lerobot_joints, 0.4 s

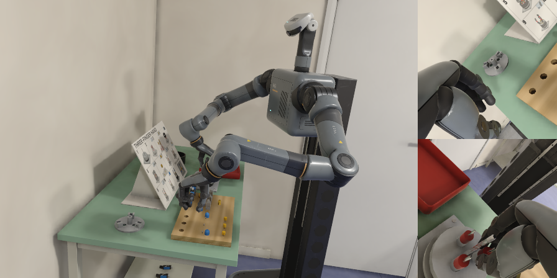R joints 42 47 -61 108 91 -98 -110, 388 -131 91, 3 0 -100, -100 9 -3, 7, tips 17 35 123, 24 58 124, 6 59 124, -14 43 56. L joints 1 54 0 108 70 -66 -23, 528 376 172, 0 0 -100, -81 59 0, 23, tips 16 -27 124, 25 -67 125, 6 -66 125, -13 -40 67. Torso joints 760. Base. Camera 692 1313 679, -20 -94 -29, -98 18 8
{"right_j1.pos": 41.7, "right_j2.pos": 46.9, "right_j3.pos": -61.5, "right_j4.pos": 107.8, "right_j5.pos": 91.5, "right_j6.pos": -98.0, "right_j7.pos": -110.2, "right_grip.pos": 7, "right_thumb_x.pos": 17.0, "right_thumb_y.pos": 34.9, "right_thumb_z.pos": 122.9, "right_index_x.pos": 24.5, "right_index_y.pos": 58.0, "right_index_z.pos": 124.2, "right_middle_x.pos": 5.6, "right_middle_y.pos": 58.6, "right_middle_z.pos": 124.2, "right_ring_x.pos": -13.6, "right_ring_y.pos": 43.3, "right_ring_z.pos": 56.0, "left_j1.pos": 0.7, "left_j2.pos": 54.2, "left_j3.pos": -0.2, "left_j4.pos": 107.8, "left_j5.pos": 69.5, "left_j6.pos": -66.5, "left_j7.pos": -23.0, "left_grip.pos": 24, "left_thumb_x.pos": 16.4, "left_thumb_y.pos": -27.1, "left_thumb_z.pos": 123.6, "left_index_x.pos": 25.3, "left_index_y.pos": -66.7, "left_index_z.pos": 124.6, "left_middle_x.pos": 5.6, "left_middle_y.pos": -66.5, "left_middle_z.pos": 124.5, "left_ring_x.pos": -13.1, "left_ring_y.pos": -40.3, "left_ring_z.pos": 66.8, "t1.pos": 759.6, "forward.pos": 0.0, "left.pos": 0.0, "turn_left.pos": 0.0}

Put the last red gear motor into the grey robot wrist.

{"right_j1.pos": 41.3, "right_j2.pos": 46.6, "right_j3.pos": -61.9, "right_j4.pos": 107.2, "right_j5.pos": 90.9, "right_j6.pos": -97.6, "right_j7.pos": -110.6, "right_grip.pos": 0, "right_thumb_x.pos": 18.4, "right_thumb_y.pos": 47.9, "right_thumb_z.pos": 118.8, "right_index_x.pos": 23.5, "right_index_y.pos": 51.3, "right_index_z.pos": 121.7, "right_middle_x.pos": 5.6, "right_middle_y.pos": 51.8, "right_middle_z.pos": 121.2, "right_ring_x.pos": -13.4, "right_ring_y.pos": 43.4, "right_ring_z.pos": 56.0, "left_j1.pos": 0.7, "left_j2.pos": 54.2, "left_j3.pos": -0.2, "left_j4.pos": 107.7, "left_j5.pos": 69.5, "left_j6.pos": -66.5, "left_j7.pos": -23.0, "left_grip.pos": 24, "left_thumb_x.pos": 16.5, "left_thumb_y.pos": -26.7, "left_thumb_z.pos": 123.6, "left_index_x.pos": 25.4, "left_index_y.pos": -66.8, "left_index_z.pos": 124.6, "left_middle_x.pos": 5.6, "left_middle_y.pos": -66.5, "left_middle_z.pos": 124.5, "left_ring_x.pos": -13.2, "left_ring_y.pos": -40.2, "left_ring_z.pos": 66.0, "t1.pos": 759.6, "forward.pos": 0.0, "left.pos": 0.0, "turn_left.pos": 0.0}
